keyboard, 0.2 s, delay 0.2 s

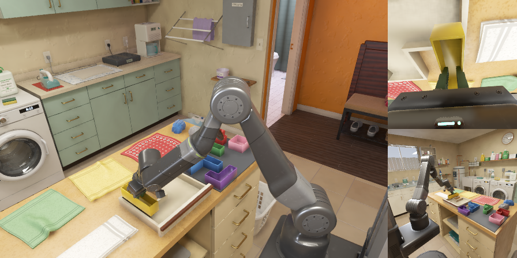R -233 722 801, -33 90 28, -64 1 -76, 17. Camera 807, -1 48 88, 100 3 0

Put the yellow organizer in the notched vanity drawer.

> f5 z3
